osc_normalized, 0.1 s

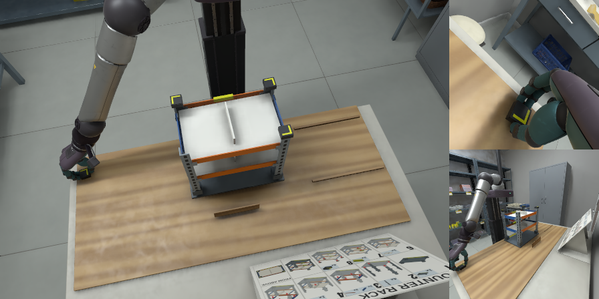R 398 -563 24, 0 0 -100, 20 -98 0, 28, tips 15 24 125, 24 68 125, 6 67 126, -10 40 66, -21 39 59. Base. Camera 932 -136 992, -47 4 -88, 19 98 -5

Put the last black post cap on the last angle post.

[0.005, 0.001, 0.034, 0.000, 0.000, 0.000, 0.75, 0.000, 0.009, -0.007, -0.003, -0.009, -0.001, 0.000, -0.006, -0.001, 0.000, 0.000, 0.000, 0.000, 0.000, 0.000, 0.000, 0.000, 0.000]
